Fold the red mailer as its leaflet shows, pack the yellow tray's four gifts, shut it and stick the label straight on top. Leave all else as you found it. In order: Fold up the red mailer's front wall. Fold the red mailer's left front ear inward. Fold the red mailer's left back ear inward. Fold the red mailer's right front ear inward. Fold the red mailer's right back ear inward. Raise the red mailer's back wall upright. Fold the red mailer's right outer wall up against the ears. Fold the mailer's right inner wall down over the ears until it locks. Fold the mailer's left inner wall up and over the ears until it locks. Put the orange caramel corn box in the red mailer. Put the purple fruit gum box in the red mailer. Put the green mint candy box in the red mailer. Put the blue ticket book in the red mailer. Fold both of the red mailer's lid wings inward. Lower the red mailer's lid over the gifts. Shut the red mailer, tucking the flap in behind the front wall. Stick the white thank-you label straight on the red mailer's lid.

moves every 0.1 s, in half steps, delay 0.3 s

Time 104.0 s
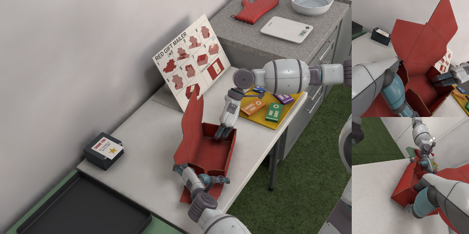C544 R522819556467594509466496406004t522547652i529570654m507572653e655760573 L502819512550545574583500444119t521545630i530340630m506340631e552777359

R519504481500520500500
R523504478500522500500
R524506476500524500500
R520504476500522502500m500492496
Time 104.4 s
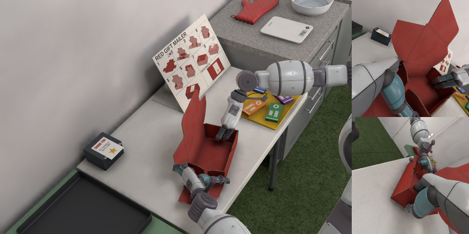C544 R524820554468594511459496409004t522547652i529570654m507572653e658761572 L502819512550545574583500444119t521545630i530340631m506340631e552777359

R516504477500518502500t501524490i500487495m500491496
R513504480500514500500t502528488i500486494 Lt501499500
R508502485500510500500t503533486i500485494m500490495
R504502487498506500500t503535485i500485494 Lt503499501
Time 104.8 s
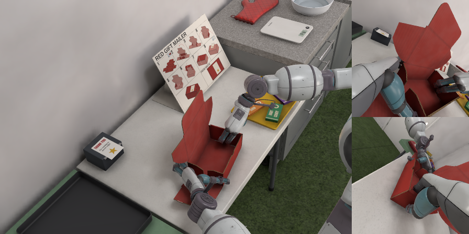C544 R528820551470594516445497417004t521545653i529568653m507572653e666763570 L502819512551545573582500443119t520545630i530340631m506340631e551777359

R502502489m500490495
Rt504535484 Lt504499501
hold
hold
